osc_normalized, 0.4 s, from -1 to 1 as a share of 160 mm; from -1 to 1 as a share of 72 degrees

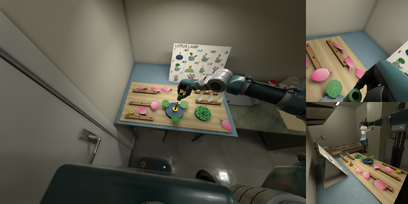R 490 -115 205, -12 21 -97, 85 53 1, 10, tips 14 28 124, 15 62 125, 6 45 63, -10 42 56, -22 42 51. Base. Head 7 58. Camera 121 3 684, 53 6 -85, 11 -99 0

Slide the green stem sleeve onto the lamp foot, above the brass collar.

[-0.052, 0.004, -0.099, -0.001, 0.002, 0.013, 1.00, 0.000, 0.000, 0.000, 0.000, 0.000, 0.000, 0.000, 0.000, 0.000, 0.000, 0.000, 0.000, 0.000, 0.000, 0.000, 0.000, 0.000, 0.000, 0.000, 0.000]
